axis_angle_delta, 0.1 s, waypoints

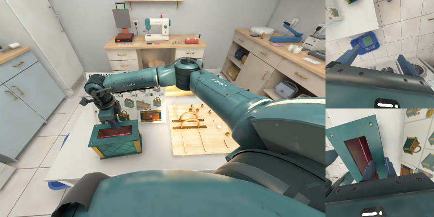R 488 -9 145, 0 0 -100, 94 -33 0, 29. L 475 377 426, 0 0 -100, -61 79 0, 110. Base. Head -29 46. Camera 100 -39 580, 61 -34 -72, -49 -87 0

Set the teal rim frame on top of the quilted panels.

right position: 0.0 0.0 -0.5; rotation: -0.14 -0.21 -0.97 0.8; gripper: 0.0
left position: 0.0 0.0 0.0; rotation: 0.25 -0.05 -0.97 0.7
base: 0.0 0.0 0.0
head: 0.1 0.0
